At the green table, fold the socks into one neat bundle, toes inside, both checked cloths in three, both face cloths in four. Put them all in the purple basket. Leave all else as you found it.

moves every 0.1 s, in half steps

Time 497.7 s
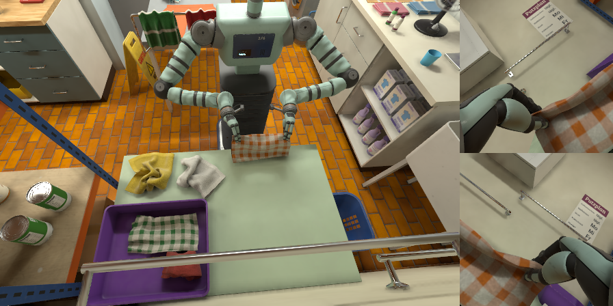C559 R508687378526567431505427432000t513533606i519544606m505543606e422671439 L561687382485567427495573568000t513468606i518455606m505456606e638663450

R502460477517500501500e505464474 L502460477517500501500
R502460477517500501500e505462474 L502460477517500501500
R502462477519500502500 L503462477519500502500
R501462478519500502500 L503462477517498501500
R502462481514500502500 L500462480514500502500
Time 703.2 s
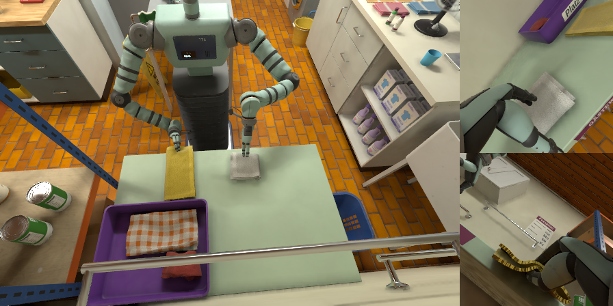C559 R439715383528521406502402479001t511534603i514548604m504547604e367686438 L516698378500600505499495600081t513510604i518413605m503411605e570669449

R500486509509500500500
R500482509509500500500
R499480508508500501500
R500480511508500501500
R500480511509500500500
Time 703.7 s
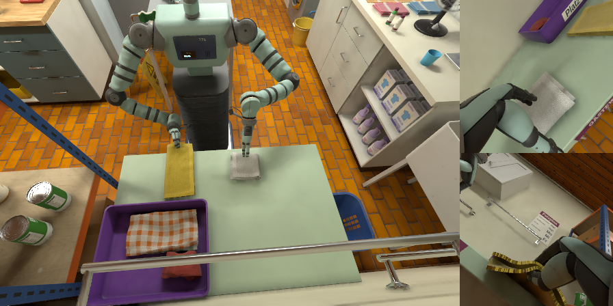C559 R439711385528530409503405470001t511534603i514548604m504547604e363683438 L516698378500600505499495600081t513510604i518413605m503411605e570669449

R498480510511500500500e486480492
R498478510513500501500
R500476511513500499500
R499476513515500500500
R499476513515500500500
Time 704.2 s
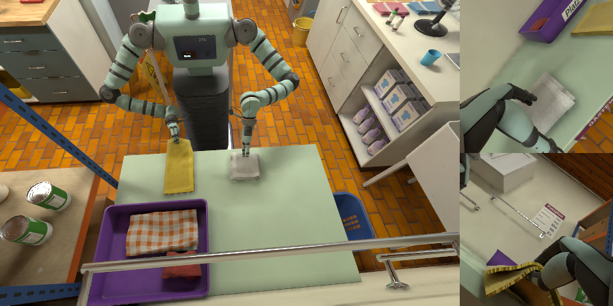C559 R438705388527542414503410457001t512534603i514547604m504546604e358678437 L516698378500600505499495600081t513510604i518413605m503411605e570669449

R500474511514500502500
R499474508514500502500
R499476506515500500500
R501476503517500501500e491476490
R500474500517500501500e492472488
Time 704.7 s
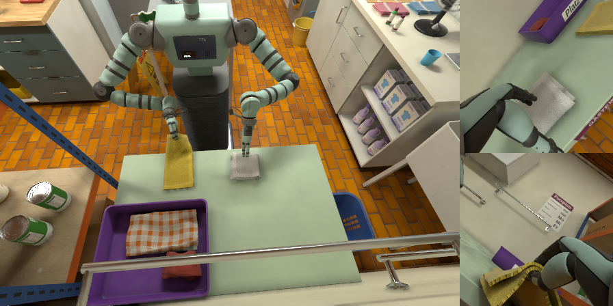C559 R438698389527556421504418443001t512534603i514547604m504546604e355672435 L516698378500600505499495600081t513510604i518413605m503411605e570669449

R500474500517500501500
R500474500517500501500
R500476500517500501500
R500476500517500501500
R499474497519500502500
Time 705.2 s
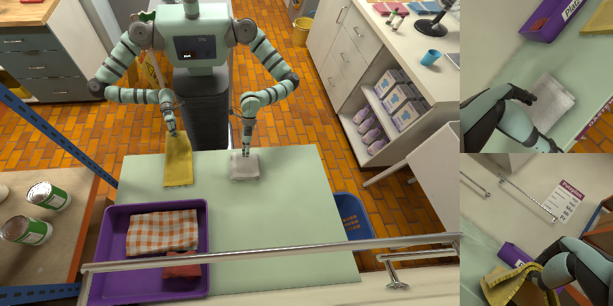C559 R438692389526569432505429430001t512533603i514547604m504546604e352666433 L516698378500600505499495600081t513510604i518413605m503411605e570669449

R499476497516500503500
R500484500508500501500
R501494503t504524488
hold
R499500502500500500500
Ri502483493
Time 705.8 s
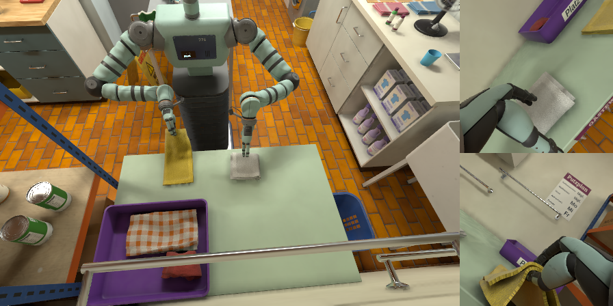C559 R438690389526573436506433426001t511533603i514547604m504546604e352662432 L516698378500600505499495600081t513510604i518413605m503411605e570669449

R500500500502500501500
R501496494510500502500
R499492487518500504500t503525488m499493497e500470485
R499492482523502503500m499492497e502462481
R499492482523502503500
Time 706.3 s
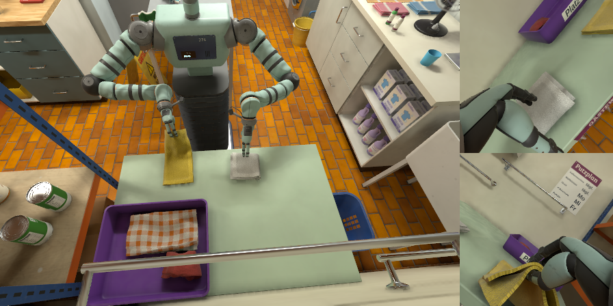C559 R438689386524580445506443418000t512534603i521544604m503546604e352657430 L516698378500600505499495600081t513510604i518413605m503411605e570669449

R499494482523500503500
R500496480522500505500i495485492m501492496
R501496478522500505500t504525487
R501496478523500503500
R501496478521500503500
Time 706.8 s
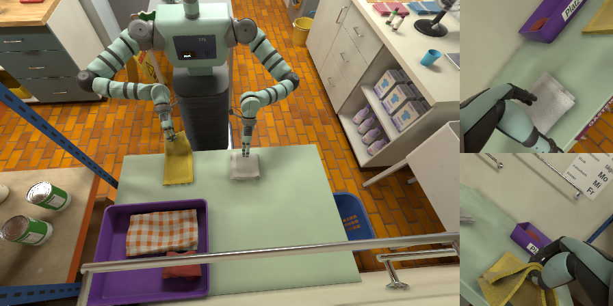C559 R438689380520591464508462408000t512534603i521544604m503546604e353649426 L516698378500600505499495600081t513510604i518413605m503411605e570668449

R503498479521500503500i496485493
R503500477521500503500
R502502477519500502500
R502504475519500502500i499484492
R502506475521500503500e515478485
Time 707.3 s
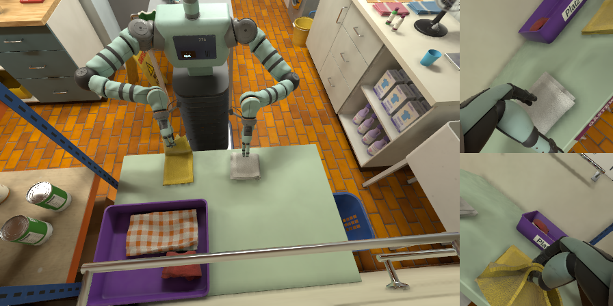C559 R439690374518597482509481402000t510534603i517544605m503546604e356644423 L516698378500600505499495600081t513510604i518413605m503411605e570668449

R502506475521500503500
R502506475519500502500
R502506475517500501500
R501506472517500501500
R503508473517500501500
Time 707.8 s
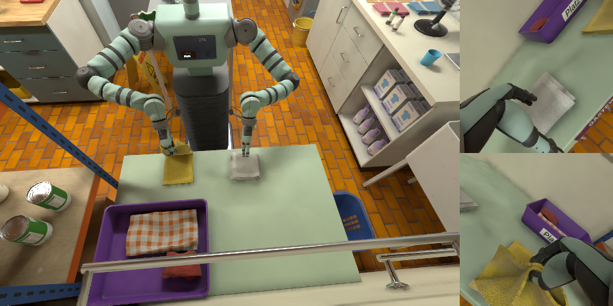C559 R440692368517599499509498400000t511534603i520544605m503546604e361640419 L516698378500600505499495600081t513510604i518413605m503411605e570669449

R503512473516500503500
R503512473516500503500
R501512472517502501500
R502512470517500501500
R503512473516500503500
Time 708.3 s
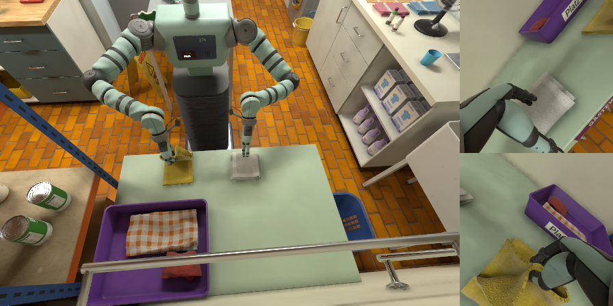C559 R440696359515597518509517402000t511534603i520543604m503546604e369641415 L516698378500600505499495600081t513510604i518413605m503411605e570669449

R502506486
R499502497502500501500
hold
hold
hold
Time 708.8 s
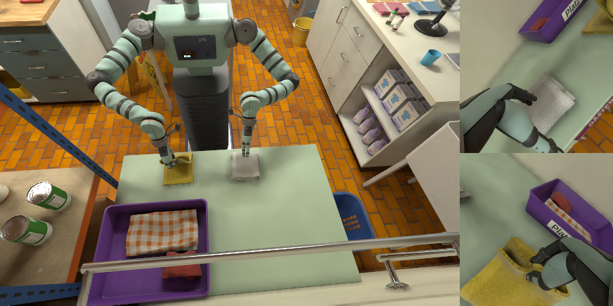C559 R440697357514596522509521403000t511534603i520543604m503546604e372641413 L516698378500600505499495600081t513510604i518413605m503411605e570669449

hold
hold
hold
hold
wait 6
R502504490504500500500
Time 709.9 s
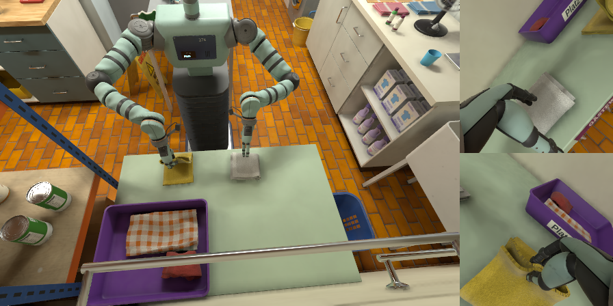C559 R440697357514596522509521403000t511534603i520543604m503546604e372641414 L516698378500600505499495600081t513510604i518413605m503411605e570669449

R503512479511500500500
R501514478513500501500
R501514478511500500500
R502512481510500502500
R501512483510500502500
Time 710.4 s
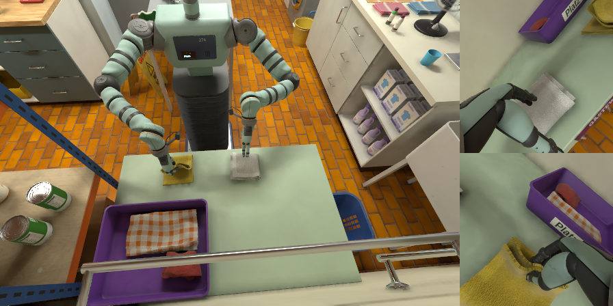C559 R441701351513593533509532406000t511534604i520543604m503546604e380643411 L516698378500600505499495600081t513510604i518413605m503411605e570669449

R501512483510500502500
R501512483508500501500
R501512483508500501500
R502512486508502501500
R502512486506502501500
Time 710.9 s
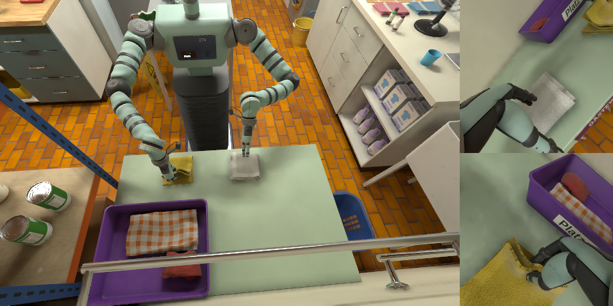C559 R442704346512590542508541409000t511534604i520543604m503546604e391646409 L516698378500600505499495600081t513510604i518413605m503411605e570669449

R501510487506500501500
R500506496
hold
hold
hold
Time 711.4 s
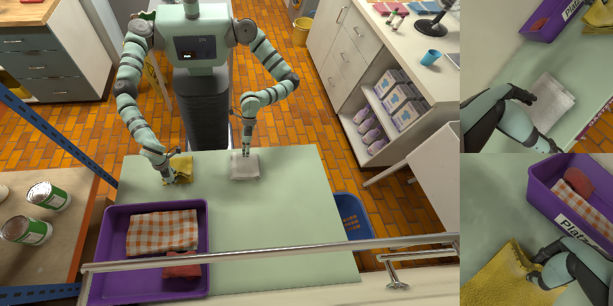C559 R442706345512589545508544411000t511534604i520543604m503546604e396647409 L516698378500600505499495600081t513510604i518413605m503411605e570669449

hold
R503500499
R503500497
R503500499t504519492i497490495m501494498
R501498498t503506498i498498499m501500500
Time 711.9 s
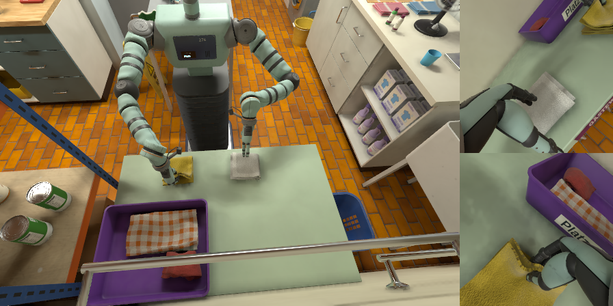C559 R442706344512589545508544411000t511534604i520543604m503546604e397647409 L516698378500600505499495600081t513510604i518413605m503411605e570669449

R499498497t502495501i499507501m500506501
R499498497i499505501m500504501
R500498496t503490501i499510501m500508501
R502498496t502495500i499505500m500502500
R501498498t501493500i500507500m500506500
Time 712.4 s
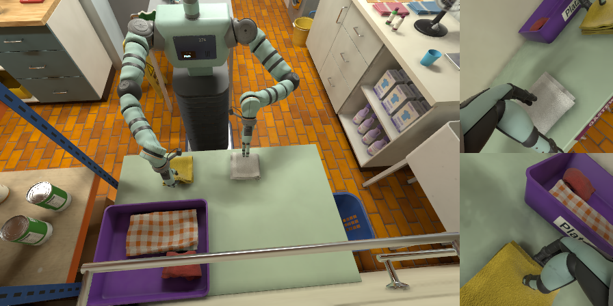C559 R442706342512589545508544411015t513525605i518553606m504553605e400647408 L516698378500600505499495600081t513510604i518413605m503411605e570669449

R499498497t500499500i500501500m500501500
R499498497t499494500i500505500m500506500
R501500498t499498500i500501500m500502500
R499500497t500493500i500507500m500507500
R499498497t500499500i500501500m500501500
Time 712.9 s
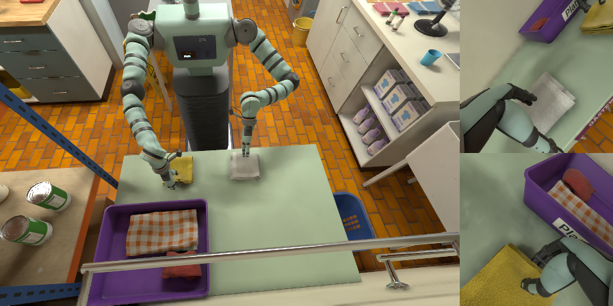C559 R442706341512589545508544411025t513520605i518558606m503558605e404647409 L516698378500600505499495600081t513510604i518413605m503411605e570669449

R501498498t500494500i500506500m500506500
R501498498t500499500i500501500m500501500
R500496500500500500500t500493500i500507500m500507500
R500496500t500499500i500501500m500501500
R498494499494500499500t500494500i500506500m500506500
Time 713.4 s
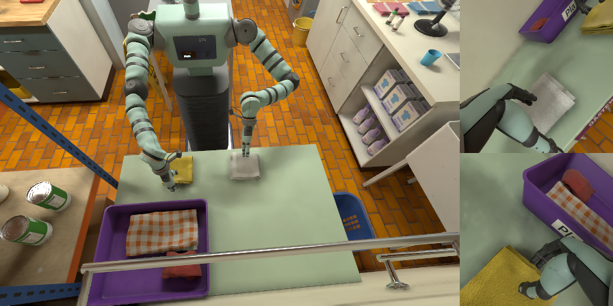C559 R443706340512588545508544411038t513514605i518565606m503565605e407646409 L516698378500600505499495600081t513510604i518413605m503411605e570669449

R499490502487500499500t500499500i500501500m500501500
R498484504486500498500t500493500i500506500m500506500
R498480504484500497500t500498500i500501500m500501500
R498480504484500497500t500493500i500506500m500506500
R498480505486500498500t500498500i500502500m500502500
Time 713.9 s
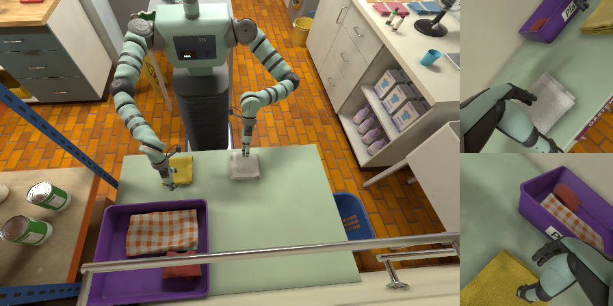C559 R443702339513594532508531405047t512509605i518569606m503569605e393645409 L516698378500600505499495600081t513510604i518413605m503411605e570669449

R498478510487500501500t500493500i500507500m500507500e464480502
R498478519486500502500t500497500i500503500m500503500
R497478531484500502500t500492500i500507500m500508500
R497478542484500502500t500496500i500503500m500503500
R496480549485500504500t500492500i500508500m500508500
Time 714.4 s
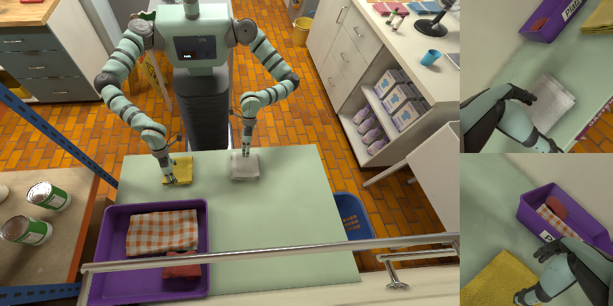C559 R442697344512598518508518402062t512502605i518576606m503577606e380639410 L516698378500600505499495600081t513510604i518413605m503411605e570669449

R496482553485500504500t500496500i500504500m500504500
R496486553486500502500t501494500i500506500m500506500
R495492550488500503500i500504499m500504499
R496498544493498506500t500496499m500504499
R496504540499498506500t500497499i500503499m500504500
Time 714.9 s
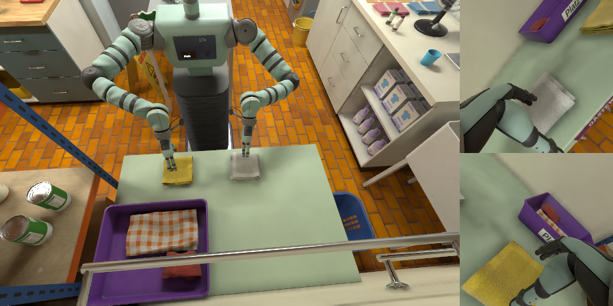C559 R441693358508600504508503400078t513494605i518585605m503585605e370636414 L516698378500600505499495600081t513510604i518413605m503411605e570669449

R496510538503498508500
R496516540503498508500
R494520539501498507500t500498500i500502500m500501500
R493522536501498507500
R497514523
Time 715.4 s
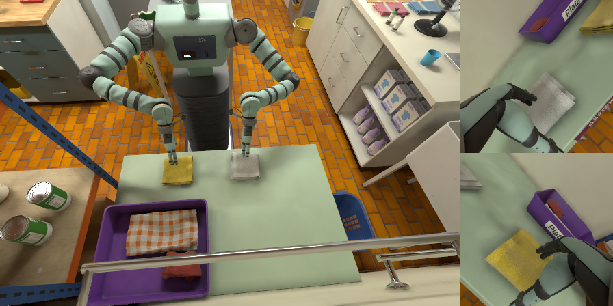C559 R439698369501600505509505401081t513490603i518588604m503588605e368637415 L516698378500600505499495600081t513510604i518413605m503411605e570669449

R499504508501500503500
hold
hold
R501510498 L501512494
R501522494 L504524486
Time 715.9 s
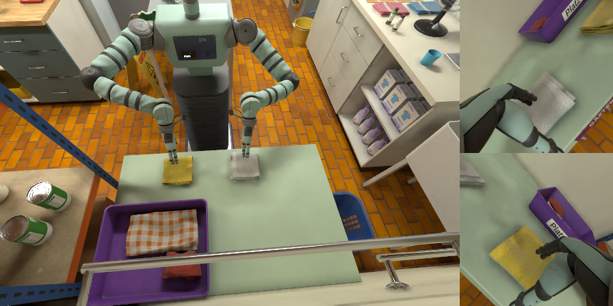C559 R439700369500600506509506401081t513490603i518587605m503588605e368638415 L517699377500600505499495600081t513510604i518413605m503411605e570669449

R501526494e508510497 L505526485
R500524496 L504524486
R499520497 L502522490500500500500
R499516497 L501518494
R500514500 L501516498
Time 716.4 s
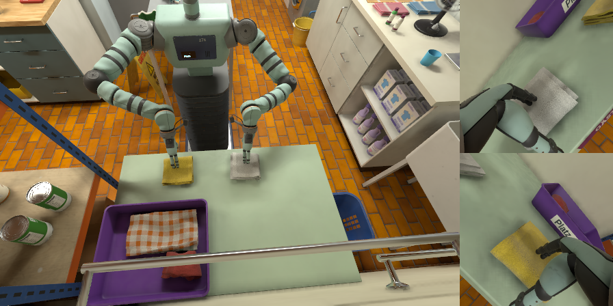C559 R439706367500600506509506401081t513490603i518587605m503588605e370641414 L518706373500600505499495600081t513510604i518413605m503411605e568672449

R500514500 L500514500500500500500
R500514500 L500512500
R499512502 L500510500
R499508502 L500508500
R499506502m500501500 L500508500i500498499
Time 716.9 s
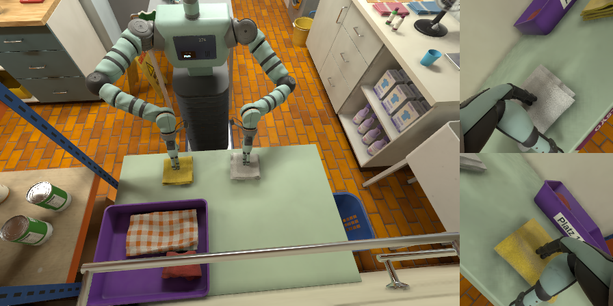C559 R440709367500600506509506401081t513490603i518587605m503588605e370643414 L518709373500600505499495600081t513510604i518413605m503411605e567674449

R499506502
Ri500502499
R500502500 Li500496499
hold
R499502502i500503499 L499504502i500496498
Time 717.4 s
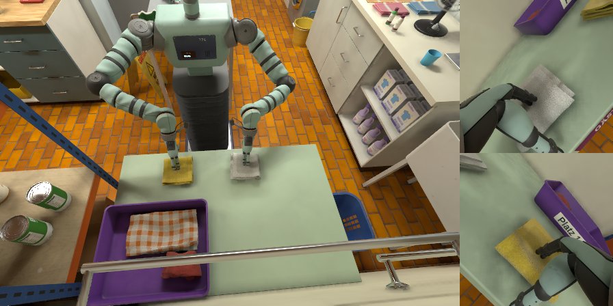C559 R440710367500600505509505401081t513490603i518586605m504588605e371643414 L518710373500600505499495600081t513510604i518413605m503412605e567674449

R498502510 L498504510i500496499
R498502519 L497502521
R498502523i500502499 L498502525503498499500
R498502525 L496502524503496499500
R498502525 L496502524i500501500m501503501
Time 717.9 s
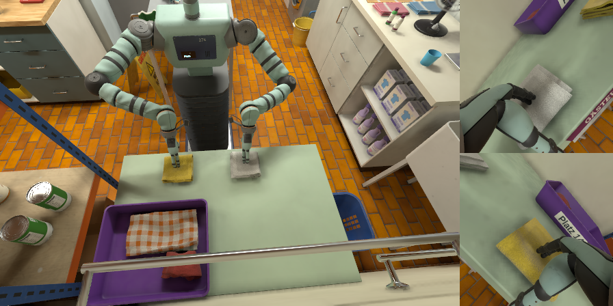C559 R439710371500600505509505401081t513490603i518589604m503590605e369643415 L517710376500600505498495600081t513510604i518409603m503409605e568674451

R498502525502502501500i500501500m500498501 L496502524502498501500i500502501m501504501
R498502525i500501500m500497501 L496502524
R498502523 L498504525502498501500i500502501m500504501
R498502523i500499500 L498504525i500503501m500504501
R498502525m500497500 L496502524503498499500m500505501
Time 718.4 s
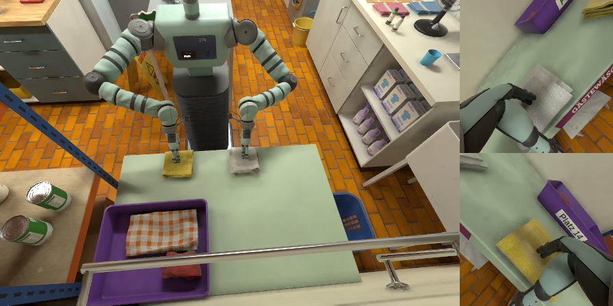C559 R439710377500600505508505400081t513490603i518589604m503590605e367644416 L516710383500600504496496600081t513510603i518410604m504410605e570675454

R498502525i500499500m500497500 L496502524503496499500
R498502523m500497500 L496504524i500502501
R498502523 L498504525502498501500
R498502525 L498502525
R498502525502502501500i500503499 L496502524503498499500i499502501
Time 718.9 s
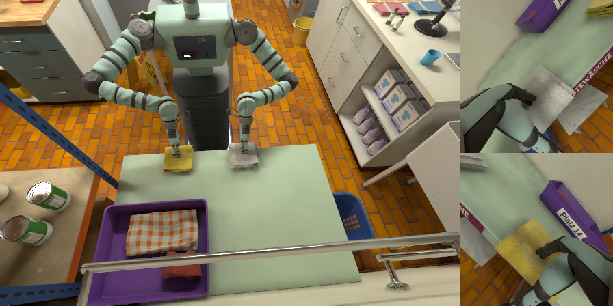C559 R438710383500600505508505400081t513490603i518586605m503588605e366644417 L515710389500600504494496600081t513510603i518412605m504411605e572676457

R497502523 L497504523
R498504514m500499501 L498504514502498501500
R499502506i500502499
Ri500502499 Li500501500
hold
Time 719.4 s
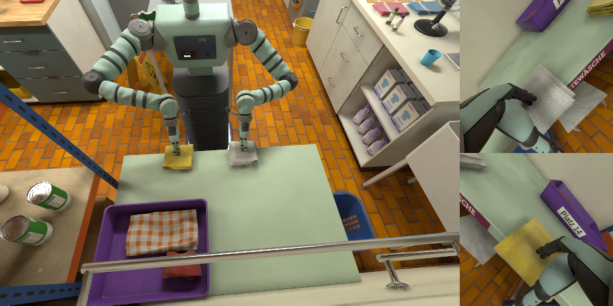C559 R438710386499600505508505400081t513490603i518588605m503589605e365644417 L515710392500600504493496600081t513510603i517412605m504412605e572676458

L500500504
R501488503 L500488504
R503476503 L501478503
R501474503m501499500 L502478501i501500500
R501480503498500499500i500502499m500501499e498482499 L499482502500500500500i500499500m500499500
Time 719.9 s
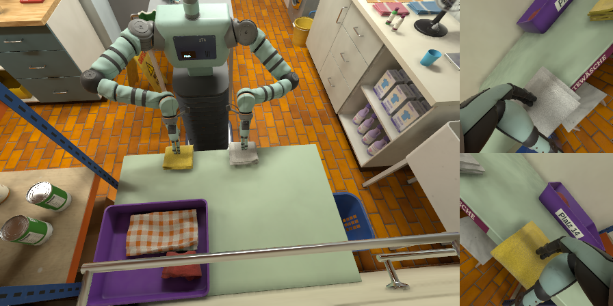C559 R439706386499600505508505400081t513490603i517587605m503587606e365641417 L515706392500600505492495600081t513510603i518413605m504414606e573674457

R500492504486500496500 L498490504488500501500m500498499
R499498506476500494500i500502500 L499498506475500502500m500497499
R499500508470500493500m500501500 L500502509469500501500
R498504510468498493500 L500504509467502501500
R498506510468498493500 L500504509468502503500
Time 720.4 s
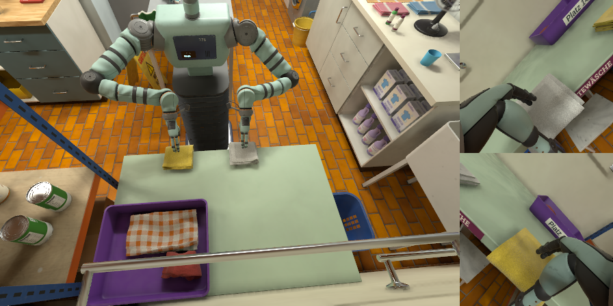C559 R439705387505599484508483402081t513490603i517588605m503589605e363645419 L515705392499599483493517598081t513510604i517412605m504411605e575678465

R499506508468500493500 L499506508468500503500
R499508506468500493500e496536509 L499508506466500502500
R499510506466498494500e498536510 L499510506464502502500
R498514505466496494500 L502514505466504502500
R498516505466496492500 L500518504466504502500
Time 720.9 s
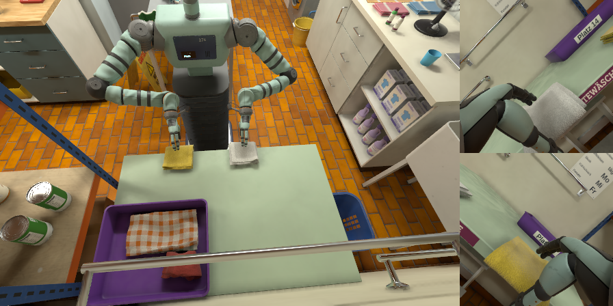C559 R439707387511588454507454412081t513490603i518588604m503589605e361656422 L515707393495588453494547588081t513510604i517412605m504411605e576683478

R498518505466498492500 L500520504464502502500
R498520505466498492500 L499520506464502502500e489522543
R498520504466496494500 L500518504466504502500e487522538
R500516504466496494500t500501500i500499500m500499500 L500518504466504502500i500501500m500501500e483526538
R498514504468496493500e500546524 L500516504466504502500t500499500e478526534
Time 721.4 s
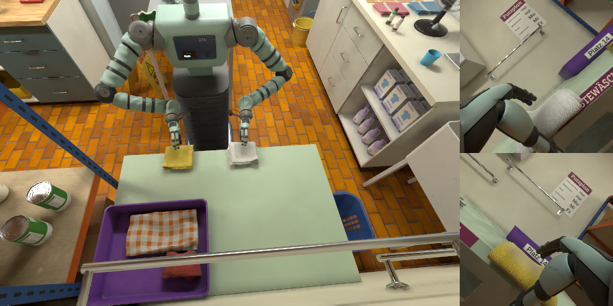C559 R438712387519568429506427431081t513491603i518588604m503589605e362668427 L515712393492568427495572569081t513510604i517412605m504411605e573690490

R497512501468496494500t500502501i500499501m500498500e497548531 L501512503467504501500t500498500m500502500e478522525
R498512499468496494500e502544529 L500510500468502499500e478520514
R498512499469496495500i500498501m500498500e506538527 L502510496468504499500t500498501i500501501m500502501
R499510497469496495500e509534519 L502510495467504501500t500499501
R501510494468496494500t500502500i500498500m500498500e512534518 L502510495467504501500t500498501i500502501m500502500
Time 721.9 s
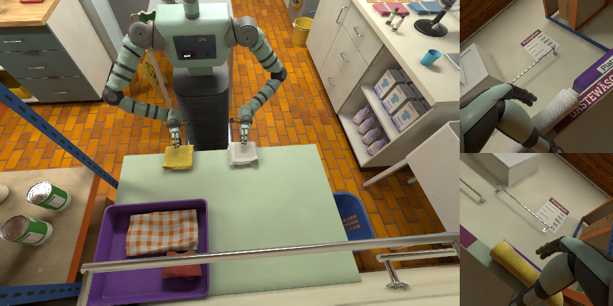C559 R438714386524543413504410456081t513492604i517586605m503586605e363679434 L516714392489543410497590544081t513507604i517414605m504414606e568695493

R501510494468496494500t500506501i500497500e514536522 L501508494468504499500
R499506493471496496500t500501500i500499500e513532521 L499506493470504500500
R499504497483498499500 L499504497480502500500
hold
L502498501500500500500
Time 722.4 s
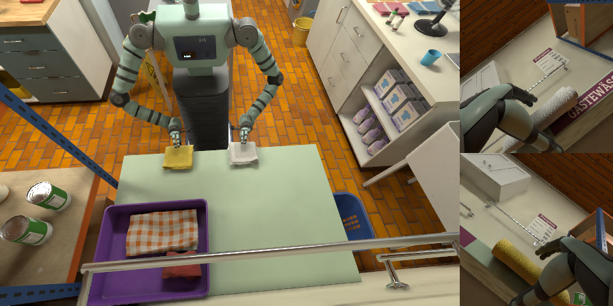C559 R439715384528524407502403475077t513495604i517584605m504585605e365686438 L515715390487523404498597524078t513506605i517415606m504415605e564698489

hold
Rt500502500i500498500m500497500 Lt500498500m500503500
R499496497498500499500t500505501i500497501m500498500 L499498497498500499500i500502500
R501494494496500500500t500503500i500499500m500498500 L499494493496500498500t500497500m500505500
R501494492494500499500t500503500i500499500m500499500 L501494494496500500500t499497499i500502499
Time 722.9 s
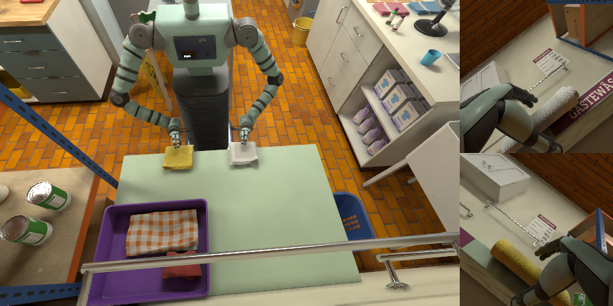C559 R439715384528523407502403477072t513498605i517582606m504583605e366685438 L516715389487522403499597523073t513503605i517417606m504418605e564698488

R501494494t500511501i500494501m500496500 L501494494496500500500t499497499i500503499m500505500
R500494496496500500500t500503500i500497500m500495500 L500494496496500498500t500496500i500504500
R499494497494500499500t500503499m500495500 L501494498496502498500t500495500i500505500m500505500
R501496498t500501499i500500499m500495500 L500496500i500506500
Rt500503499i500496499m500495500 L500496500497500501500t500493500i500504500m500502500
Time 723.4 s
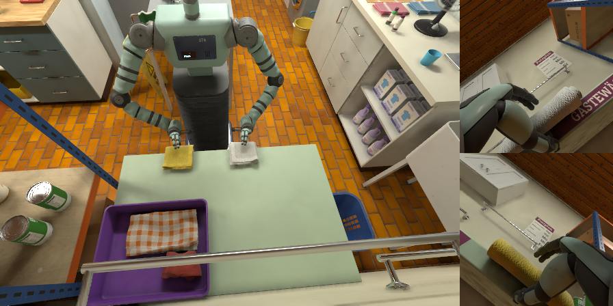C559 R439713382528519406501402481061t513504604i517578606m504577605e367686437 L516713388486519403499598520060t513497604i517424605m504425605e564698487

R499496502498500499500t500503500i500497499m500495500 Lt500498500m500502500
R499496502t500505500i500496500m500495500 L500498500t500495500i501505500m500505500
Ri500495500m500495500
R500498500t500505500i500494500m500495500 L499498502498500499500t500495500i500505500m500505500
Rm500496500 Lt500499500i500502500m500502500
